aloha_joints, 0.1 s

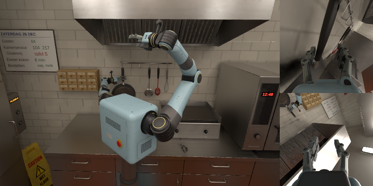R joints 123 -4 113 -95 95 83, 63 6 934, 6 100 -2, -88 6 47, 50. L joints 61 61 25 -68 63 -55, 583 768 495, 99 -16 1, -15 -89 43, 66. Torso joints 622. Camera -564 -697 963, 65 69 -33, 73 -69 1
[1.063, 1.072, 0.435, -1.193, 1.107, -0.954, 0.63, 2.140, -0.077, 1.976, -1.659, 1.659, 1.456, 0.48, 0.622]

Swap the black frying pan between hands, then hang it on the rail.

[1.016, 1.078, 0.478, -1.161, 1.067, -0.961, 0.72, 2.140, -0.075, 1.974, -1.657, 1.657, 1.454, 0.48, 0.622]
